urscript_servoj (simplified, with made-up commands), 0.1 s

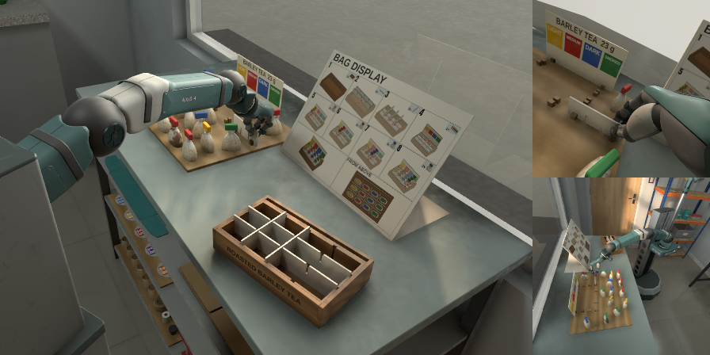R joints 93 66 38 33 28, 44 -824 48, 27 -18 -94, -43 -90 5, 0, tips 15 39 125, 22 53 126, 4 54 125. Torso joints 473. Base. Camera -516 89 642, 40 -72 -57, -85 -52 5
servoj([1.6258, 1.1483, 0.6610, 0.5687, 0.4889])
rq_move(255)
set_thumb([0.015, 0.039, 0.125])
set_index([0.022, 0.053, 0.126])
set_middle([0.004, 0.054, 0.125])
set_torso([0.473])
set_base([0.000, 0.000, 0.0000])

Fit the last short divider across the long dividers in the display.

servoj([1.6258, 1.1302, 0.6563, 0.5909, 0.4888])
set_thumb([0.015, 0.046, 0.122])
set_index([0.021, 0.048, 0.124])
set_middle([0.004, 0.051, 0.124])
set_base([0.000, 0.000, -0.0006])
